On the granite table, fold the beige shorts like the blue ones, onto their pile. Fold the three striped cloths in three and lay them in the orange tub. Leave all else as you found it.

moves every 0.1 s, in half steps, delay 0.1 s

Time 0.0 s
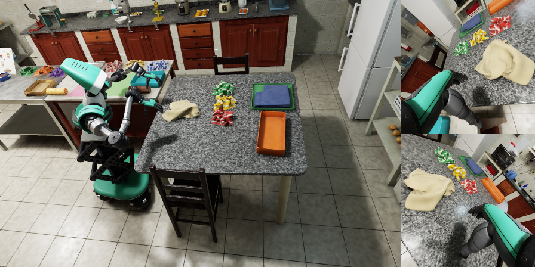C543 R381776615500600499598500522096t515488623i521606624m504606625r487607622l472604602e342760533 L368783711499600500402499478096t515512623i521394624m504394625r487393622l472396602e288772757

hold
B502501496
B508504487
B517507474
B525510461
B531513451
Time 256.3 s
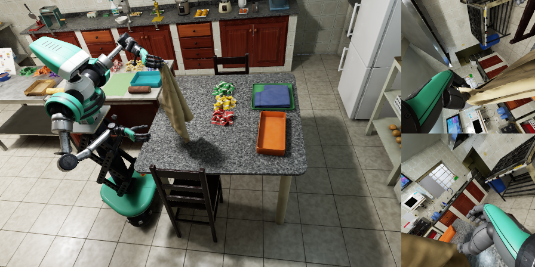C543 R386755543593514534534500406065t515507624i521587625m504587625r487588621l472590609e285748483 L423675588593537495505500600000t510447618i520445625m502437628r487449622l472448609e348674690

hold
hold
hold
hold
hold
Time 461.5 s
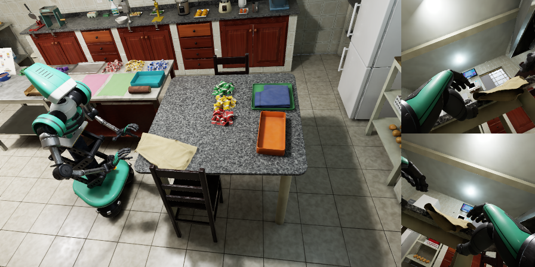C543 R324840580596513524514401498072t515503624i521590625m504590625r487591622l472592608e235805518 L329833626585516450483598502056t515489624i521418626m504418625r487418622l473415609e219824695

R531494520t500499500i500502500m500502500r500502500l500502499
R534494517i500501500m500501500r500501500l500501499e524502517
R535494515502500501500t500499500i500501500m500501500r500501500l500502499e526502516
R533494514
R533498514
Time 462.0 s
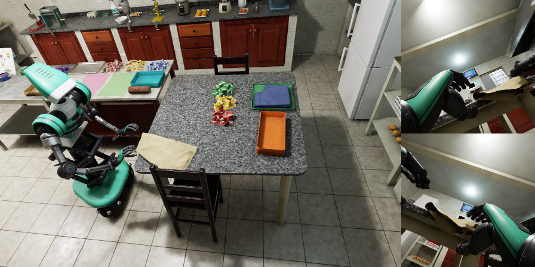C543 R333838584596513524514401498075t515502624i521592625m504592625r487592622l473590609e240806522 L329833626585516450483598502056t515489624i521418626m504418625r487418622l473415609e219824695

R536496511
R536496511
R535496508
R531496507
R525498502
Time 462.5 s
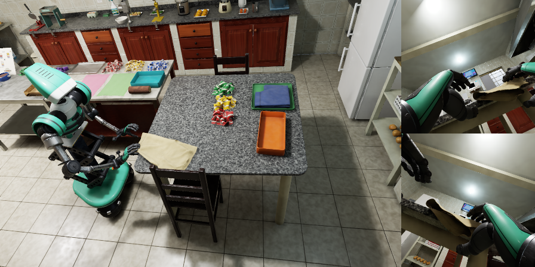C543 R342838587596513524514401498075t515502624i521592625m504592625r487592622l473590609e245808526 L329833626585516450483598502056t515489624i521418626m504418625r487418622l473415609e219824695

R514500503
R506500500
hold
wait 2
R497498501t500501500r500496500l499500500
R497496501t501509500i500496500m500497500r500494500l499498501
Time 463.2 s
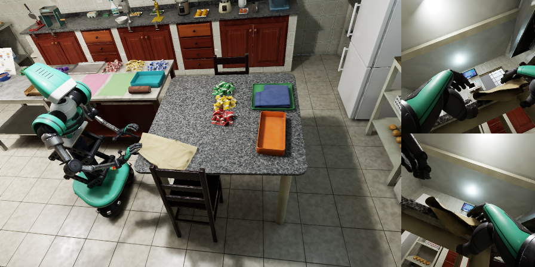C543 R345837587596513524514401498075t515502624i521592625m504592625r487593622l473591609e247808528 L329833626585516450483598502056t515489624i521418626m504418625r487418622l473415609e219824695

R498496499t500502500i500498500m500498500r500498500
R498496499t500504500i500495500m500495500r500495500l499497500
R498496499t500504500i500495500m500495500r500495500
R498496499t500504500m500495500l500498499
R498494499498500499500t500504500i500495500m500495500r500495500l500497499
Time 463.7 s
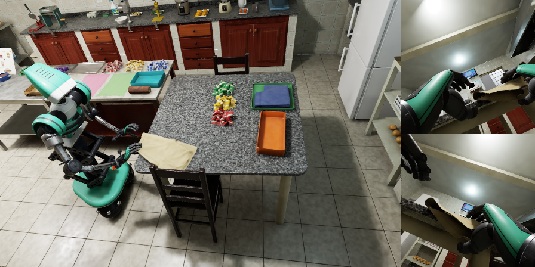C543 R344837587596513524514401498065t515507625i521587625m504587625r487586622l472586610e246808527 L329833626585516450483598502056t515489624i521418626m504418625r487418622l473415609e219824695

R497494501t500504500i500495500m500495500r500495500l500496500
Rt500504500i500495500m500495500r500495500l500495500
R497496501t500506500i500495500m500495500r500495500l500494500
Rt500504500i500495500m500495500r500495500l500495500
R496498501t500506500i500495500m500495500r500495500l500494500
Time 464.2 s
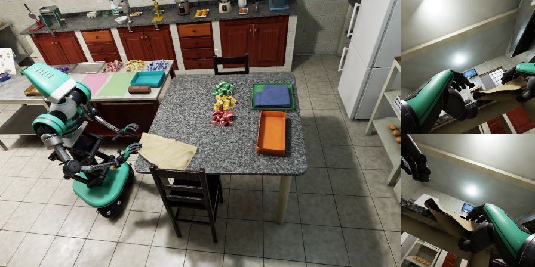C543 R344836587596513524514401498051t515514625i521579625m504580625r487580622l472579609e246807527 L329833626585516450483598502056t515489624i521418626m504418625r487418622l473415609e219824695

R496498501i500495500m500495500r500495500l500495500
R494498500t500506500i500495500m500495500r500494500l500494500
R496498501i500495500m500495500r500494500l500495500
R496498501t500506500i500495500m500493500r501494499l500495500
R496498501i500495500m500495500r501493499l500495500
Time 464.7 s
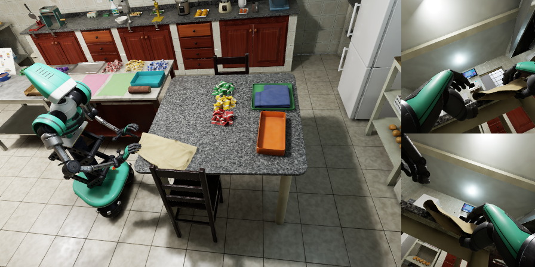C543 R343835587596513524514401499036t515521625i521572626m504573625r487574622l472571609e245807526 L329833626585516450483598502056t515489624i521418626m504418625r487418622l473415609e219824695

R496500501t500507500i500494500m500493500r501491499l501495500
R496500501i500494500r500494500l501495500
R496500501t500507500i500494500m500492500r500499500l500495500
R496500501i500494500m500493499r500500499l500495500
R496500501t499505500i500494500m500493499l500495500
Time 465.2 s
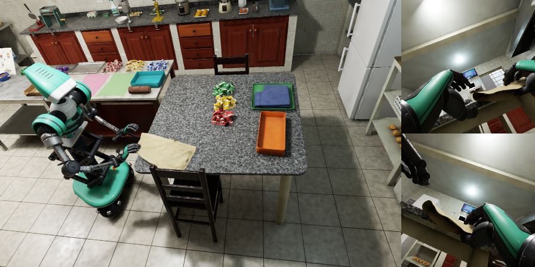C543 R342834587596513524513401499022t516529625i521564626m504566626r487569622l473564609e245807525 L329833626585516450483599502056t515489624i521418626m504418625r487418622l473415609e219824695

Rt499506500i500493500m500492499l500495500
R498500499t500506500i500493500m500492499l500495500
R498500499t500506499i500492499m500497498l500495500
Rt500507499i500491499m500498498l500495500
Rt500507499i500491498l500494500
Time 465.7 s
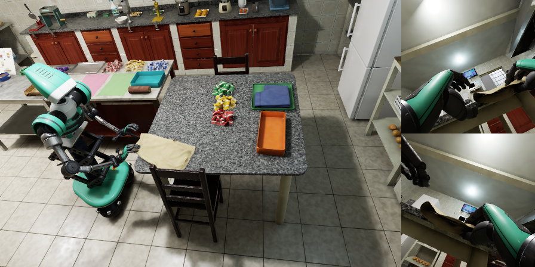C543 R341834587596513524513401499009t515535625i521556627m504561627r488569621l472557609e244807525 L329833626585516450483599502056t515489624i521418626m504418625r487418622l473415609e219824695

Rt500504499i499494498m500498499
Rt502519493i498487495m500493498r500499500
Rt504533485i497480492m500488496r500497499
Rt506540478i498475488m501487495r500495499
R502500501l500499500
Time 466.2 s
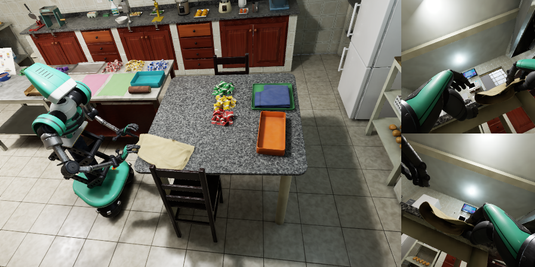C543 R341834588596513524514401498003t515538624i522554627m504559625r488568621l472551609e244807525 L329833626585516450483599502056t515489624i521418626m504418625r487418622l473415609e219824695

Rt505537479
Rr500497500
hold
Rm500489495
Rr500497499
hold
Lr500499500
R500500500 Li500499500m500499500
R496498501e503494497 L503500499
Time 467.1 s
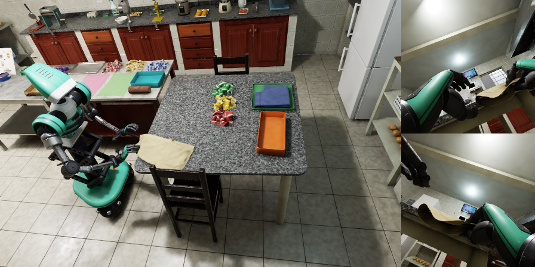C543 R341834588596513524513401499001t514540624i521555627m504558625r487562620l472551609e244807525 L329833626585516450483599502056t515489624i521418626m504418625r487417622l473415609e219824695

R491498501 L505500498t500501500i500498500m500498500r500499500l500499500
R487494502 L506498494i500499500m500499500
R480496501i498473487 L506498494t500502500i500498500m500498500r500498500
R480494501 L506498494t501501500i499500500m500500501r500499500
R480494501r500499500 L508500494t501502500i500498500m500498500r500498500l500500501
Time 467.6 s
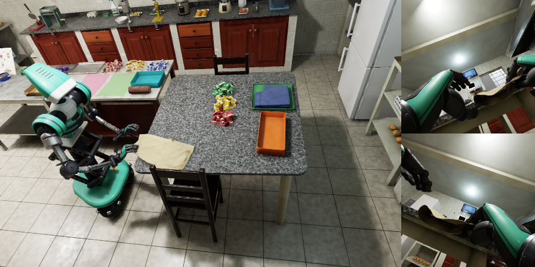C543 R338833588596513524514401498001t514540624i521555627m504558625r487561620l472551610e243806523 L330833625585516450483599502059t514490624i521416626m504416625r487416622l473414609e220824694

R480494501502500501500 L508500494t500501500i500499500m500499500r500499500l500499500
R483496500 L506498496t500502500i500498500m500498500r500498500l500500501
R487496502r500499500 L503498497l500498500
hold
R496498501
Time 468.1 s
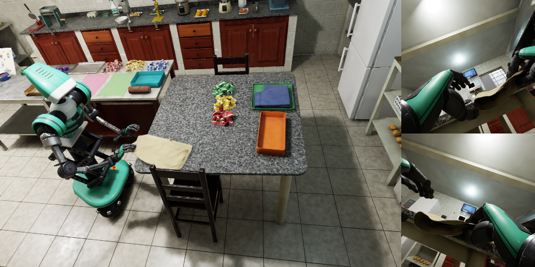C543 R334832588596513524514401498001t514540624i521555627m504558625r487560620l472551610e240806521 L332833624585516450483598503063t515492624i521414626m504414626r487414622l473412610e222825693

Rr501498500 L500498500
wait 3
Rr500498500 L504506499t500501500i500499500m500499500r500499500l500499500
L510512497t500503500i500497500m500498500r500497500l500498499
L515520495499498497500m500498500
Rr500498500 L520522492499498496500t500503500m500498500l500497499
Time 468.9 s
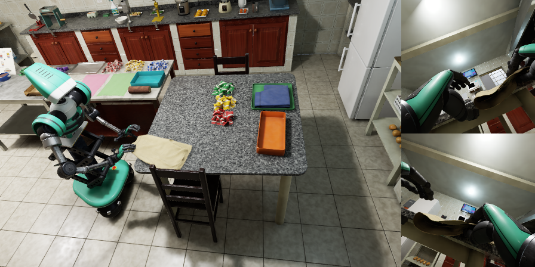C543 R333832588596513524514401498001t514540624i521555627m504558625r488558620l472551610e240806521 L333834624585516450483599503065t515493624i521413626m504413626r487412622l473411609e223825693

L526518488499500496500
Rt506536480 L531510485t500501500
Rr500497499 L531504484
L528500482
L523500483
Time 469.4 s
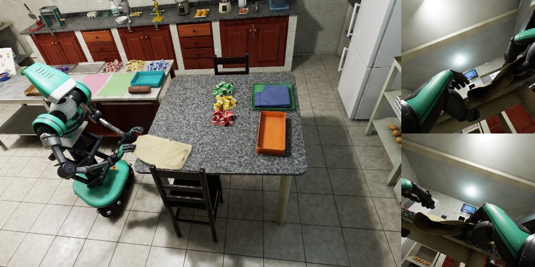C543 R333832588596513524514401498001t514540624i521555627m504558625r488557621l472551610e240806521 L339837620586513450486599502070t515496624i521411626m504411626r487411622l473408608e231826688

L515500486
L509500493
hold
hold
hold
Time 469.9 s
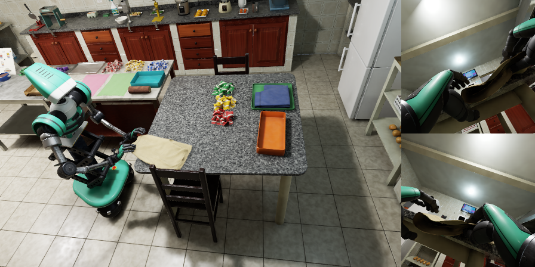C543 R333832588596513524514401498001t514540624i521555627m504558625r488556620l472551610e240806521 L343837618586513450486599502070t515496624i521411626m504411626r487411622l473408608e235826685

L497498501t500498500r500503500l500503501
L497496501t500490500i500504500m500503500r500506500l500506501
L497496501t500498500i500501500m500502500r500502500l500502501
L497496501t500495500i500504500m500505500r500505500l499504500
L498494499t500496500i500504500m500505500r500505500l500504500
L500494500501500498500t500496500i500507500m500505500l500504500
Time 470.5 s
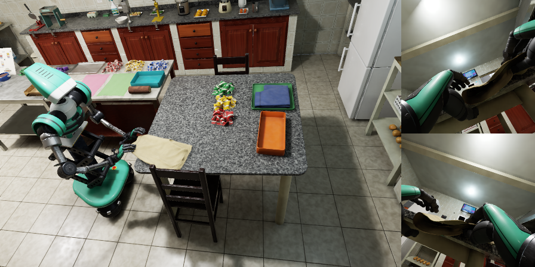C543 R333832588596513524514401498001t514540624i521555627m504558625r488556620l472551610e240806521 L343837618586514450485599502061t515490624i521414626m504415626r487416622l473414610e234826685

L500496500t500496500i500504500m500505500r500505500l500504500
L497496501t500496500i500505500m500505500r500505500l500504500
Li500505500m500505500r500505500
L497496501t500494500i500505500m500506500r500505500l500504500
L497496501t500496500i500505500m500506500r500505500l500504500
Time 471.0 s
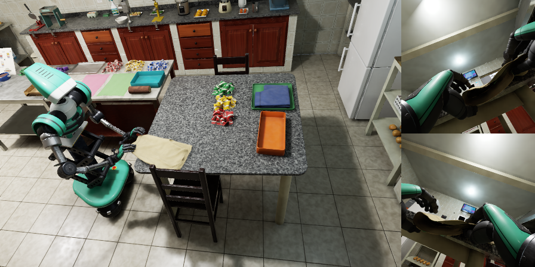C543 R333832588596513524514401498001t514540624i521555627m504558625r488556620l472551610e240806521 L342836618586513450486599502046t515484624i521423626m504423626r487424622l473420609e233826686

L497494501t500494500i500506500m500506500r500505500l500506500
Li500506500m500506500r500505500l500503500
L498496499t500494500i500506500m500506500r500505500l500506500
L496496499i500506500m500506500r500505500
L496496501t500493500i500506500m500506500r500505500l500506500
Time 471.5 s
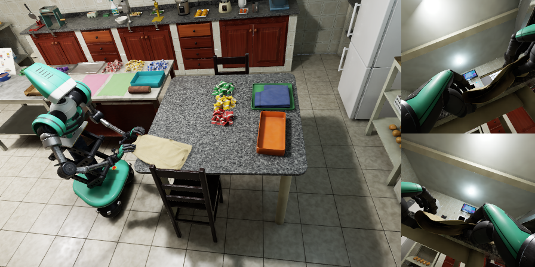C543 R333832588596513524514401498001t514540624i521555627m504558625r488556620l472551610e240806521 L342835618586513450486599502030t515476625i521431626m504432626r487432622l473428609e233826686

L497496501t500495500i500506500m500506500r500505500l500505500
L497496501t500493500i500506500m500506500r500505500l500507500
Li500506500m500506500r500505500
L497496501t500495500i500506500m500506500r500505500l500506500
L497494501t500495500i500507500m500506500r500505500l500506500
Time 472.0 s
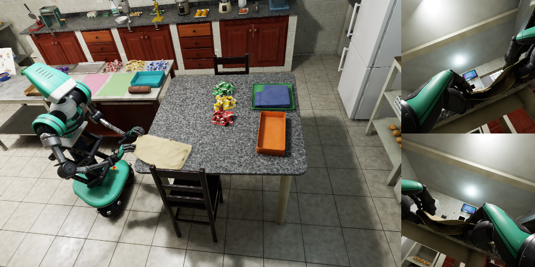C543 R333832588596513524514401498001t514540624i521555627m504558625r488556620l472551610e240806521 L341834618586513450486599502013t515468625i521440626m504441626r487440622l473437609e232826686

Lt500495500i500507500m500506500r500505500l500506500
L498498499t500494499i500507499m500506499r500505500l500506500
Lt500494499i500508498m500507499r500506500l500506500
Lt500493499i500508498m500507499r500506500l500506500
Lt500490497i500506498m501503498r500507500l500506500
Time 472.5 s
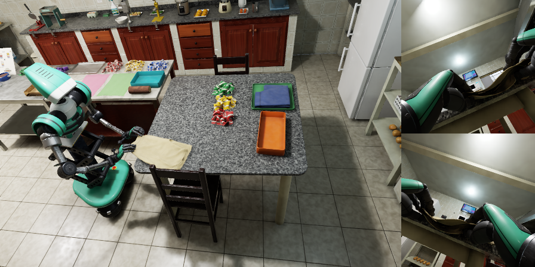C543 R333832588596513524514401498001t514540624i521555627m504558625r488556620l472551610e240806521 L341834618586513450486599502002t515465625i521447626m504449626r487448622l473446610e231826686

Lt502474490i498515494m501507496
Lt504460480i497522489m501512493
Lt505457477i498523488m501513493
Lm502511494
hold
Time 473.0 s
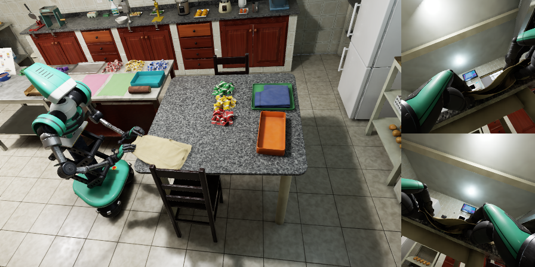C543 R333832588596513524514401498001t514540624i521555627m504558625r488555620l472551610e240806521 L341834618586513450486599502000t515463625i521448626m503451625r487453622l473451610e231826686

Lt505460478
Re490508503
Re469522508
R499500502e454532516
Re450534522
Re450532527
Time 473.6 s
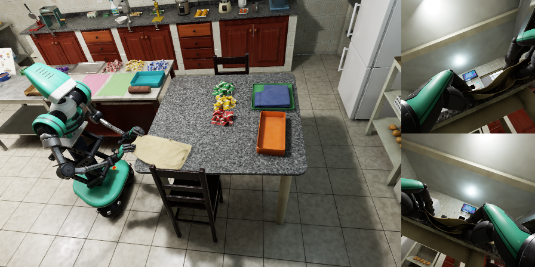C543 R333832588596513524514401498001t514540624i521555627m504558625r488555620l472551610e235810523 L341834618586513450486599502000t516463625i521448626m504451625r487454622l473451610e231827686

Re449532531
Re452532534
Re452530538
Re456528541
Re458526547
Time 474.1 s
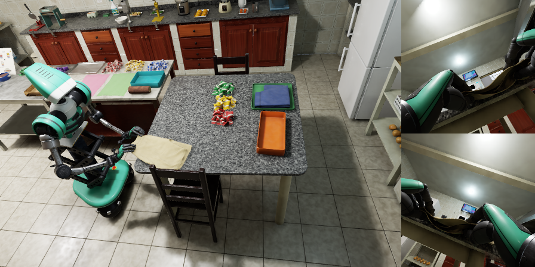C543 R333832588596513524514401498001t514540624i521555627m504558625r488555620l472551610e222818531 L341834618586513450486599502000t516463625i521448626m504451625r487454622l473451610e231826686

Re461524550
R501500498e465522551
Re469520552
Re470516553
Re474514556
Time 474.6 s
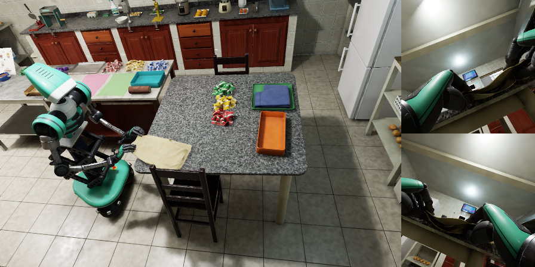C543 R333832588596513524514401498001t514540624i521555627m504558625r488555620l472551610e213824543 L341834618586513450486599502000t516463625i521448626m504451625r487454622l473451610e231827686

Re477512558
Re480510557
Re484506558
R500494500501500503500e485502548 L499494502499500502500
R503482499502500507500 L497480501500500506500
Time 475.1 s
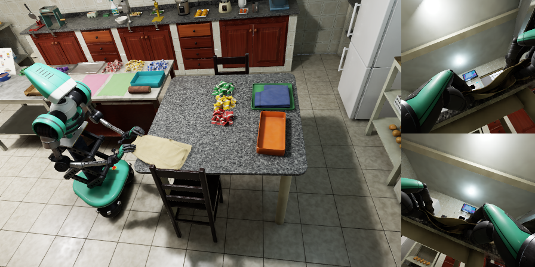C543 R333832588596513524514401498001t514540624i521555627m504558625r488555620l472551610e207827558 L341834618586513450486599502000t516463625i521448626m504451625r487454622l473451610e231827686

R503468497502500513500 L495464502502500513500
R506454496501500520500 L495448502503500520500
R508444496505500523500 L495440502504500525500
R508442496504500525500 L496438505502500524500
R505442498503500527500 L497440503502500524500
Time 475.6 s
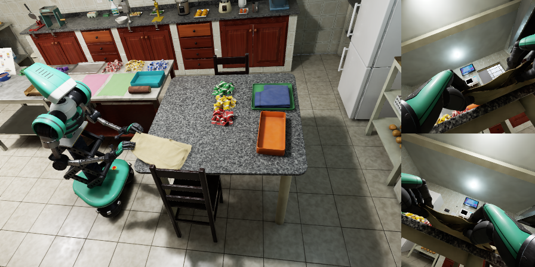C543 R335824588594525525527404496001t514540624i521555627m504557625r488555620l472551610e203826560 L340824618583525451473596504000t515463625i521448626m504451625r487454622l473451610e225826688

R505444498503500527500 L499440504503500527500
R507446498504500525500 L499442502503500527500
R508446496502500524500 L499444502504500525500i497525488
R508446496502500524500 L499448502504500525500
R507446498504500525500 L499448502504500525500
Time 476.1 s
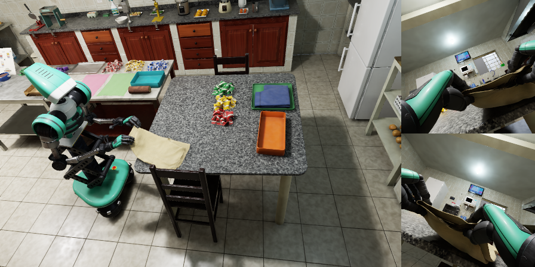C543 R336810587585545526548413493001t514540624i521555627m504557625r488555620l472551610e203826559 L340810619575545451452587506000t516463625i521448626m504451625r487454622l473451610e219826680

R505448498503500527500e540504495 L499448502503500527500
R505448498503500527500e552502480 L501450503503500527500e530502458
R505450498503500527500e562500469 L501450503503500527500e548504479
R504452499503500527500e570496465 L501450503504500525500e562504488
R504450499501500526500e575488461 L502450501504500525500e571500491
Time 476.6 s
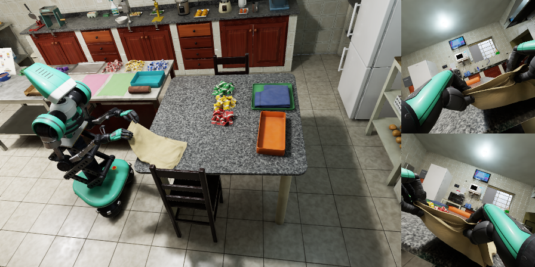C543 R337798587573562528567426491001t514540624i521555627m504557625r488555620l472551610e214827557 L340798619562562453433574509000t516463625i522449626m504451625r487454622l473451610e224827668

R503450497501502526500e580484465 L502450501503500527500e582496497
R503450497503500527500e584478473 L502450501503500527500e593490501
R504452499503500527500e587472471 L502452501503500527500e598486505
R505452498503500527500e588466474 L504450501506502525500e604478507
R503452497503500527500e587464488 L504452499506502525500e605468508
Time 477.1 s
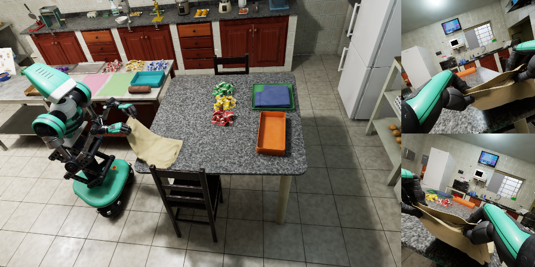C543 R338786587557577530582444488001t514540624i521554627m504557625r488555620l472551610e235822549 L340786619547576455418556511000t516463625i522449626m504451625r487454622l473451610e245825667

R503452499503500527500e585460494 L504452499503500527500e603462509
R504452499501500526500e583450487 L504452501503500527500e598454510
R504458499502500524500e572448483 L504456501505500523500e587452507
R503466499502500518500e554458492 L502466501504500518500e566458506
R501478498502500513500 L500478500502500513500e541472504
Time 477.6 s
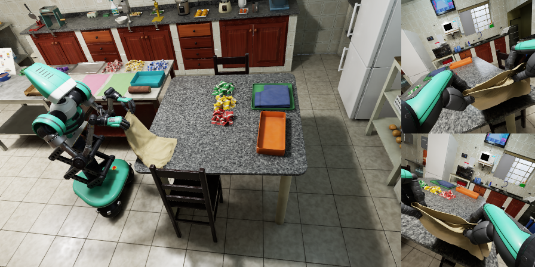C543 R338775587539586532592464487001t513540624i521554627m504557625r488555620l472551610e256811545 L340775619529586458408537513000t516463625i522449626m504451625r487454622l473451610e270815668

R499488497
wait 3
R500498500
hold
B499500500
B490500500
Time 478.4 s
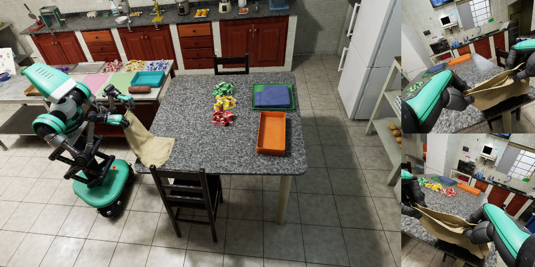C543 R338772587533588533594469487001t513540624i521554627m504557625r488555620l472551610e260807545 L340772619523588458406531513000t516463625i522449626m504451625r487454622l473451610e275811669

B476500501
B462500501
B457499501
B462499501
B478500501
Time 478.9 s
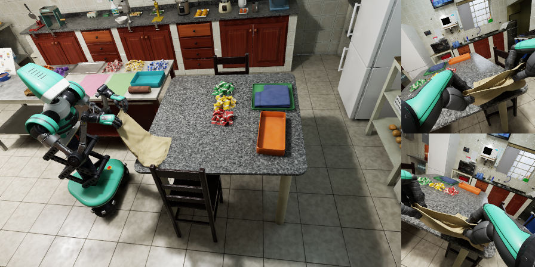C543 R322771589534588533594469487001t513540624i521554627m504557625r488555620l472551610e247807547 L324772622524588458406532513000t516463625i522449626m504451625r487454622l473451610e262811671

B495500500
B508500500
B516500500
B522500500
B526500500
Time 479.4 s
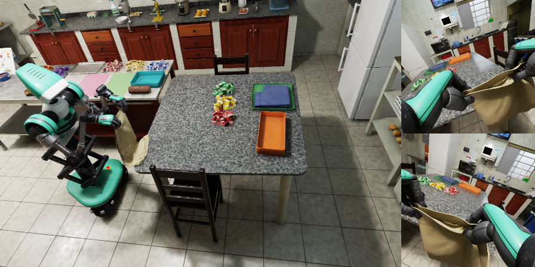C543 R324772589533588533594469487001t513540624i521554627m504557625r488555620l472551610e245808548 L325772622524588458406531512000t516463625i522449626m504451625r487454622l473451610e259812671

B531500501
B535500501
B538500500
B539500500
Rr500499500 B539500500
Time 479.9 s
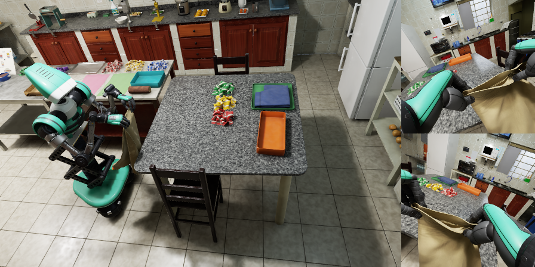C543 R341772587533588533594469487001t513540624i521554627m504557625r488555620l472551610e261808546 L343772620524588458406531512000t516463625i522449626m504451625r487454622l473451610e275812669

B537500501
B534500500
Rr500499500 B529500500
B524500500
Rr500498500 B518500501
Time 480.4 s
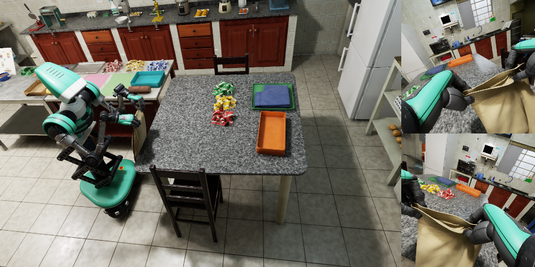C543 R359772584533588533594470487001t513540624i521554627m504557625r488554620l472551610e279808543 L360772617524588459406531512000t516463625i522449626m504451625r487454622l473451610e293811667

B512500500
hold
Rr500498499
hold
hold
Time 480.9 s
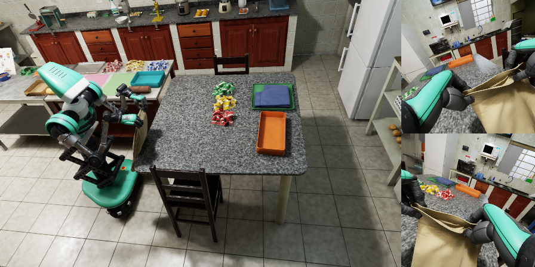C543 R362772584533588533594469487001t513540624i521554627m504557625r488552620l472551610e285808543 L364772617524588459406531512000t516463625i522449626m504451625r487454622l473451610e298811666

hold
hold
hold
hold
hold
